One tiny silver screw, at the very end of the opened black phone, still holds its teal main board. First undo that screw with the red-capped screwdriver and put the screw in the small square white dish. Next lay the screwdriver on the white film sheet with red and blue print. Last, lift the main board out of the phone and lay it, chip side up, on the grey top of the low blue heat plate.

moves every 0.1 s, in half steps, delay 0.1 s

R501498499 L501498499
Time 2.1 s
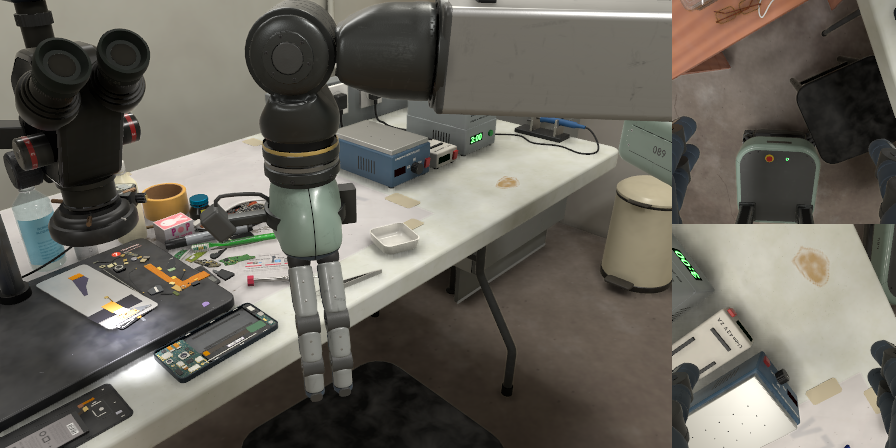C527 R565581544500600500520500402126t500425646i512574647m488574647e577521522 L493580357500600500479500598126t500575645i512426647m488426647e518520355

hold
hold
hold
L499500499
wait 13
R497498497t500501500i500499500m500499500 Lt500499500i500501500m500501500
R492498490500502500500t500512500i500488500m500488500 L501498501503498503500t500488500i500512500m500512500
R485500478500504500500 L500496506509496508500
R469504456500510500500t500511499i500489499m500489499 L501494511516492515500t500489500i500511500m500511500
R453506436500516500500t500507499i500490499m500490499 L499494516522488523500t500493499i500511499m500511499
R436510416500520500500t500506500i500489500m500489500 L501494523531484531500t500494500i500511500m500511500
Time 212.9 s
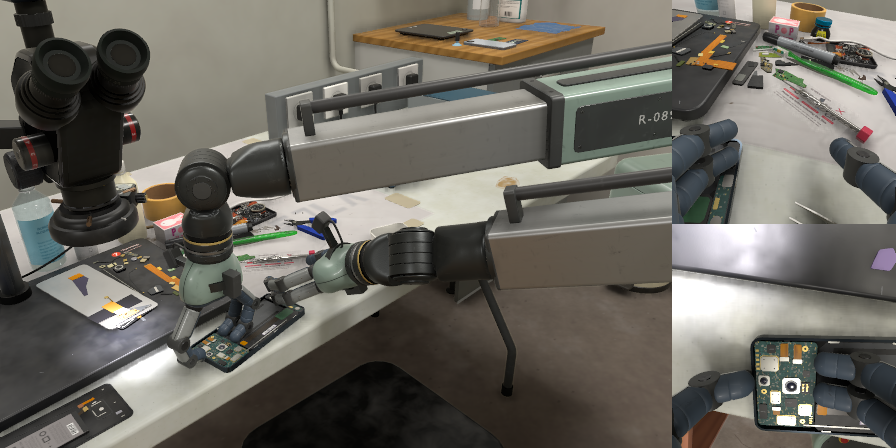C527 R457626404493600497556507583039t500471630i512528631m488527631e486562409 L482619439433545559563493577069t500544644i512457645m488457646e544584393

R500504500t500503498i500496499m500497499 Lm500498500
hold
Rt500504498
Ri500497499 L500508500
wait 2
L500510500
hold
L500512500
Lm500497500
R499500499
R499500499503500500500
L500510500m500497501
R499500499504500501500
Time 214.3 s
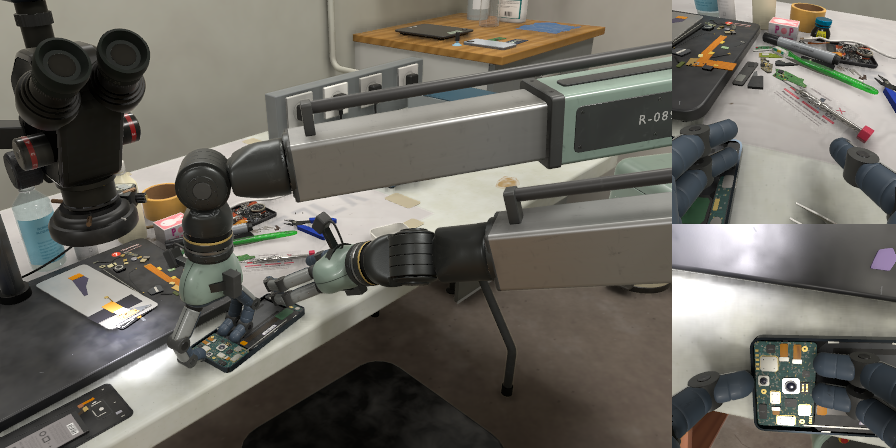C527 R457626405493600497556506583039t500471630i512527630m488526630e485562409 L481619439433545559564494577069t500544644i512457645m488457645e544584393

R500498500504500501500
R500498500506500503500
R500498500507500501500
R500498500507500501500
R500498500507500501500
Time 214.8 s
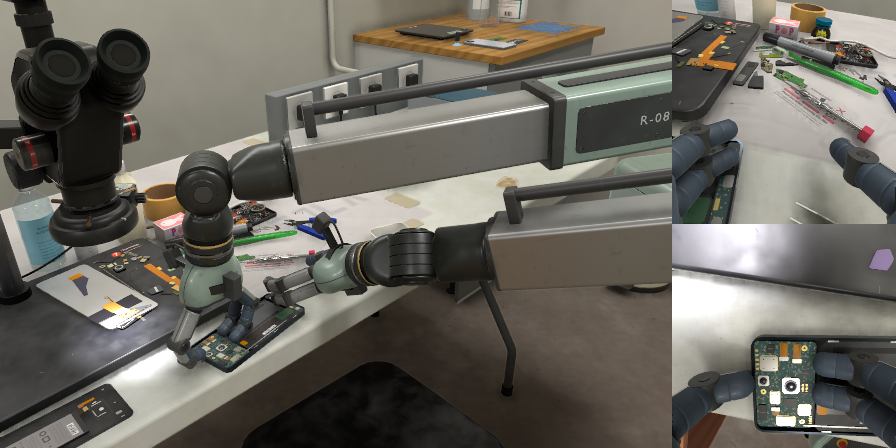C527 R457626404492600501556504583038t500471630i512527631m488526630e486562407 L481619439433545559564494577069t500544644i512457645m488457645e544584393

R500498500507500501500t500505498i500497499
R500498500507500501500t500506498i500496499m500496499
R500498500507500501500i500495499
R500498500507500501500t500507498
Rt500508497i500494498m500495498 Lm500496501
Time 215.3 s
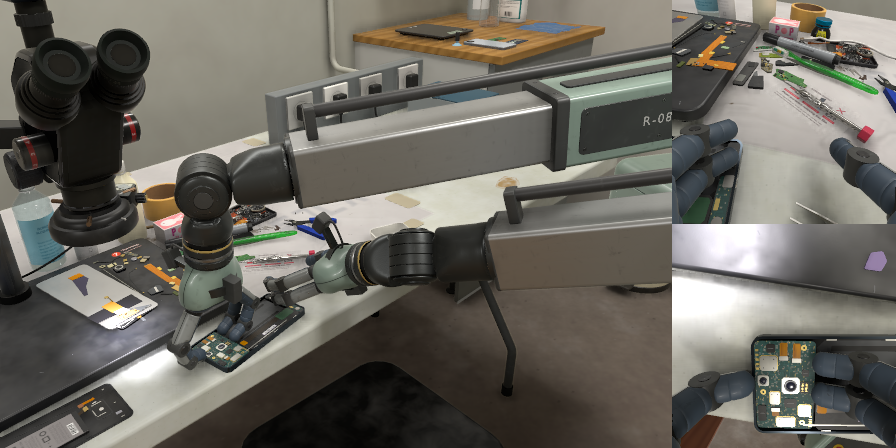C527 R457626404491599507556499583038t500471630i512527631m488526630e486562404 L481619439433545559564494577069t500544644i512457645m488457645e544584393

hold
Rt500509496i500493497m500494498
Rt500510496
Lm500496502
Rt500511496i500492497m500493498
hold
Rt500512495i500491496m500492497
hold
Rt500513494i500490496
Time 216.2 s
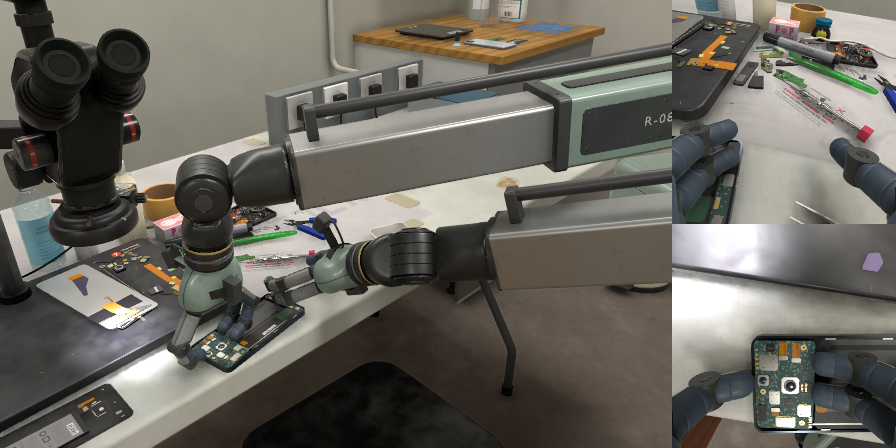C527 R457625405491599509556498583038t500471630i512527631m488526630e487562403 L482619439433545559563494577069t500544644i512457645m488458646e544584393

Rm500491497 Lm500495500
Rt500514494
Ri500489496m500490497
Rt500515493i500489495
Ri500488495
Rt500516492m500489496
Ri500487494
Rt500517492
Rm500488496 Lm500495500
hold
Rt500518491
hold
hold
hold
Lm500495501
hold
hold
hold
Ri500486494
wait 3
R500500500
R500498500
R500496500
R500494500
R499492501
